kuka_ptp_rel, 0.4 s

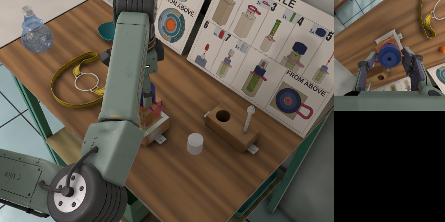R joints 63 107 -67 110 -66 104 -112, 641 -32 164, 0 0 -100, 26 97 0, 66. Torso joints 571. Camera 386 -564 863, 31 51 -80, 86 -52 0

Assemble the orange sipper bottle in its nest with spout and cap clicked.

PTP_REL {A1 0.91, A2 2.19, A3 -1.43, A4 -0.06, A5 1.54, A6 -2.27, A7 -10.08}
GRIP(43.9)
